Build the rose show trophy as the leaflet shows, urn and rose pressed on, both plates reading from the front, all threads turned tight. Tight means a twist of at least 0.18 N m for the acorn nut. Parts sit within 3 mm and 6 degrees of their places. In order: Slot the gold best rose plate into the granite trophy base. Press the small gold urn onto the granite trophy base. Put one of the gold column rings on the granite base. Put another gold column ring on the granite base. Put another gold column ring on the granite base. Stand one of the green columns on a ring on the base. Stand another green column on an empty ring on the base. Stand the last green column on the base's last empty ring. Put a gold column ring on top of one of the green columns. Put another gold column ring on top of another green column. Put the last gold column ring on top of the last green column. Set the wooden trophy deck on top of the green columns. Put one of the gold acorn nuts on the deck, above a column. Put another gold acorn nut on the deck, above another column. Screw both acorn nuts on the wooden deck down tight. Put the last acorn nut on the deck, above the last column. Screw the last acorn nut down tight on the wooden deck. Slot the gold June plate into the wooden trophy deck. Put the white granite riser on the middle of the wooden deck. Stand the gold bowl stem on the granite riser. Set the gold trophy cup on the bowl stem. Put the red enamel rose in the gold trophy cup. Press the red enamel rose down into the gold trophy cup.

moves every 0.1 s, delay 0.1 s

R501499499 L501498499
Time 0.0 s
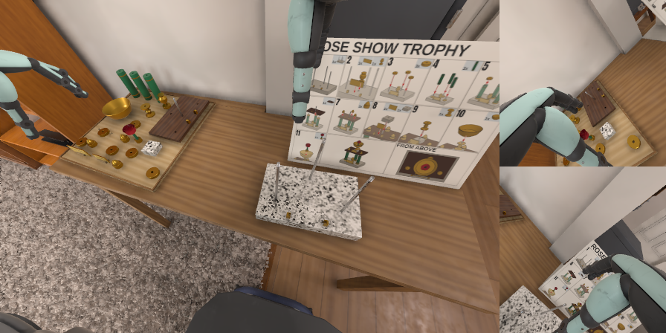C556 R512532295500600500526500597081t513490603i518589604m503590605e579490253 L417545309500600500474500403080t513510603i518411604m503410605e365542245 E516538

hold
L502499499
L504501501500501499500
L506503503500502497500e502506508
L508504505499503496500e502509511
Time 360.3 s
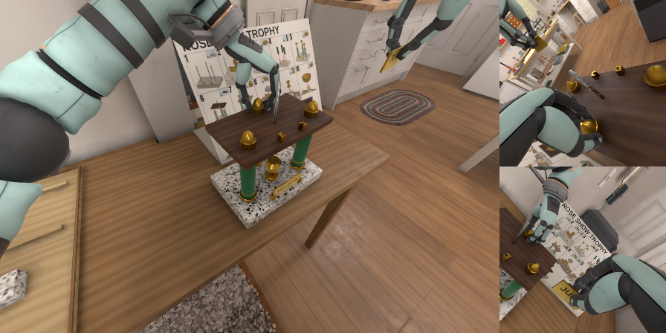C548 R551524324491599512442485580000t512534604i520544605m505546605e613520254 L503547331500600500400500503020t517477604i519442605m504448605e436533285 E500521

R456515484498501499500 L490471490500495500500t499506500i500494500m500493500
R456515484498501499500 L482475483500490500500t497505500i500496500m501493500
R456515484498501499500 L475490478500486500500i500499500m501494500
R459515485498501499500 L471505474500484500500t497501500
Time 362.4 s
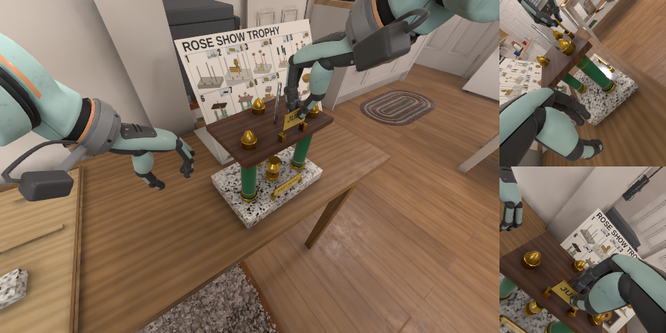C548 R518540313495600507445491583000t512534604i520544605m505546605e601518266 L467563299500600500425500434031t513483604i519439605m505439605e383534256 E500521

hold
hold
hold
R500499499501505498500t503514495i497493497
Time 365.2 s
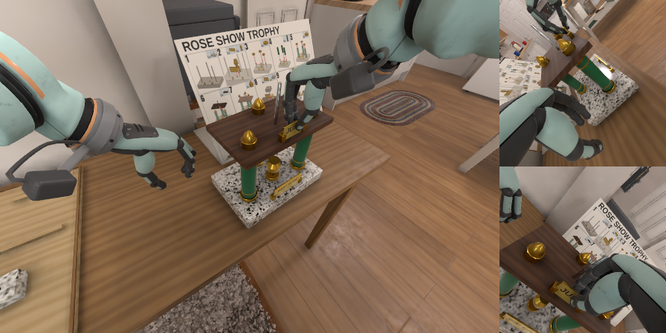C548 R518545313497600507451492587000t511534604i520543605m505545605e601519267 L467563299500600500425500434031t513483604i519439605m505439605e383535257 E500521

Rt503510497i498495498m500496498
R500498499t501504499i499498499m500499499
Rt500499500i500501500m500501500
Rt500499500i501501500m500501500
Rt500498500i500502500m500502500
Rt500498500i500502500m500502500
Rt500494500i500506500m500506500
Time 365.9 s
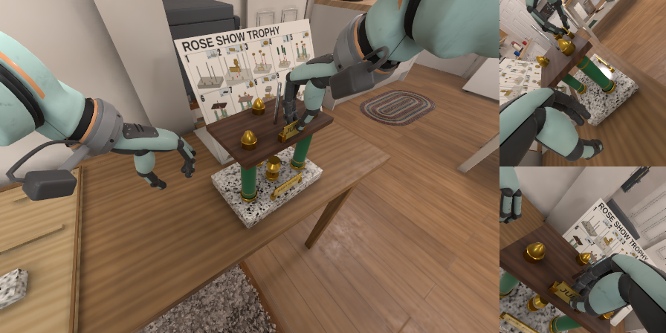C548 R518545313497600507451493587002t511531605i520545605m505547605e601519267 L467563299500600500425500434031t513483604i519439605m505439605e383535257 E500521

R500497499t501494500i500508500m500506500
R500489499
R502481497
R510479489499498500500
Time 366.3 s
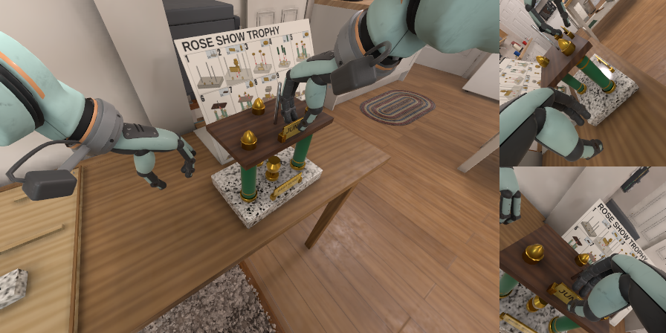C548 R518544313497600507451493587015t512526605i520552605m505553605e600518267 L467563299500600500425500434031t513483604i519439605m505439605e383535257 E500521

R518480481499497500500
R524483476499496499500
R526487474499495499500
R522491478499496499500
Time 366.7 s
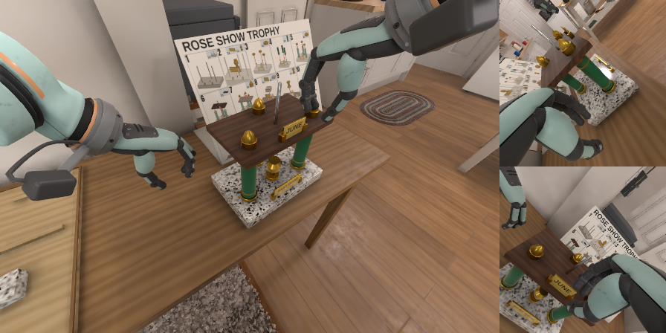C548 R525536306497600506447494585016t512525605i520554605m505554605e606516261 L467563299500600500425500434031t513483604i519439605m505439605e383535257 E500521

R516494484498497500500
R508496491
hold
hold
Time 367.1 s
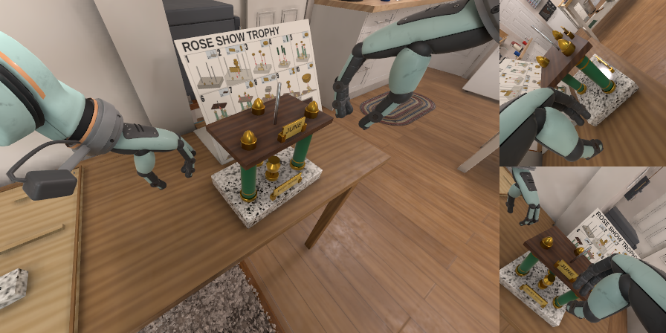C548 R532533299497600504443495582016t512525605i520554605m505554605e612516254 L467563299500600500425500434031t513483604i519439605m505439605e383535257 E500521

hold
hold
B501502506
B501505517
